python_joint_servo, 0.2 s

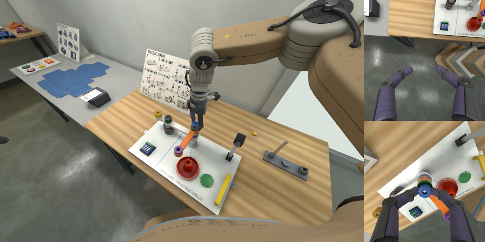R joints 108 10 -115 82 -71 19 -24, 436 -151 995, 0 0 -100, -100 -9 0, 21, tips 0 -18 145, 0 19 146. L joints 150 61 -118 114 -84 32 -166, 358 358 1189, 23 -19 -95, -64 -77 0, 50, tips 0 34 146, 0 -33 147. Torso joints 562. Base. Head -13 49. Camera 95 -15 1429, 64 -15 -75, -22 -98 0
right.servo_j([1.880, 0.179, -2.002, 1.432, -1.238, 0.340, -0.414])
right.gripper.move(0.021)
right.move_thumb(0.000, -0.018, 0.145)
right.move_index(0.000, 0.019, 0.146)
left.servo_j([2.626, 1.058, -2.064, 1.998, -1.471, 0.553, -2.904])
left.gripper.move(0.050)
left.move_thumb(0.000, 0.034, 0.146)
left.move_index(0.000, -0.033, 0.147)
torso.move(0.562)
base.move(0.000, 0.000, 0.000)
head.move(-0.222, 0.849)

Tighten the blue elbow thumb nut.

right.servo_j([1.880, 0.180, -1.997, 1.437, -1.240, 0.332, -0.396])
right.gripper.move(0.006)
right.move_thumb(0.000, 0.005, 0.134)
right.move_index(0.000, -0.015, 0.128)
